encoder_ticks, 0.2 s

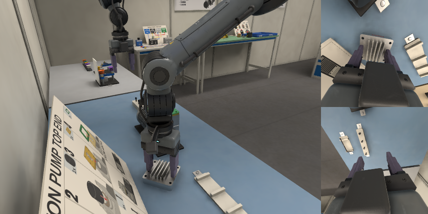R joints 91 65 -123 130 -64 -20 81, 301 -305 222, 0 0 -100, 93 -37 0, 68. L joints 63 5 -111 45 -55 -4 -27, 517 99 33, 0 0 -100, -32 95 0, 64. Torso joints 655. Base. Camera 854 408 434, -67 -61 -42, -66 75 -3
3081,2793,648,3521,1324,1824,2971,68,2767,2105,782,2557,1422,2007,1736,64,655,0,0,2048

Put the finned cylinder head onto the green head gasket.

3081,2793,648,3521,1324,1824,2971,68,2767,2109,784,2562,1425,2007,1736,24,655,0,0,2048
